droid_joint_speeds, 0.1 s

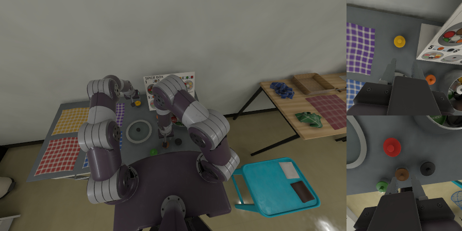R joints -35 35 30 112 1 2 35, 305 -16 916, 1 1 -100, 0 -100 -1, 37. L joints -1 51 17 68 3 23 -5, 635 175 984, 35 -2 -94, -6 -100 0, 43. Torso joints 820. Base. Head -10 58. Camera 11 -11 1681, 52 -9 -85, -17 -99 0

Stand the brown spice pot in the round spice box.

[-0.22, 0.18, 0.08, -0.07, 0.40, -0.19, -0.19, 0.61, 0.09, 0.65, -0.14, -0.62, 0.17, -0.14, -0.25, 0.58, 0.000, 0.000, 0.000, 0.00, 0.00, 0.00]
